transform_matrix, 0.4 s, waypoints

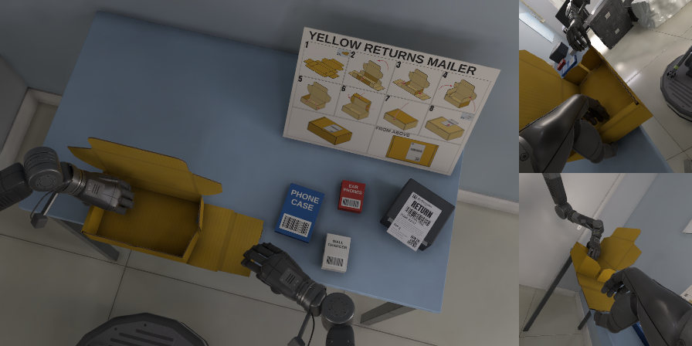R 386 -276 809, 19 58 -79, 37 70 61, 36, tips 15 21 125, 21 72 125, 4 73 125, -13 73 121, -28 76 110. L 451 92 800, 10 8 -99, 1 100 9, 45, tips 15 -16 124, 21 -74 125, 4 -78 125, -12 -78 121, -27 -80 109. Base. Camera 189 -330 2082, 31 7 -95, 24 -97 1
right matrix: -0.910 0.368 0.189 0.386 0.406 0.704 0.582 -0.276 0.081 0.607 -0.791 0.809; gripper: 0.036; thumb: 0.015 0.021 0.125; index: 0.021 0.072 0.125; middle: 0.004 0.073 0.125; ring: -0.013 0.073 0.121; little: -0.028 0.076 0.110
left matrix: -0.995 0.015 0.098 0.451 0.023 0.996 0.084 0.092 -0.096 0.085 -0.992 0.800; gripper: 0.045; thumb: 0.015 -0.016 0.124; index: 0.021 -0.074 0.125; middle: 0.004 -0.078 0.125; ring: -0.012 -0.078 0.121; little: -0.027 -0.080 0.109
base: 0.000 0.000 0.000

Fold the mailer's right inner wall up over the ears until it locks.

right matrix: -0.948 0.250 0.199 0.384 0.319 0.727 0.608 -0.255 0.008 0.640 -0.768 0.786; gripper: 0.037; middle: 0.004 0.072 0.124
left matrix: -0.995 0.013 0.096 0.450 0.023 0.994 0.104 0.094 -0.094 0.106 -0.990 0.791; gripper: 0.050; index: 0.021 -0.084 0.126; little: -0.028 -0.081 0.109
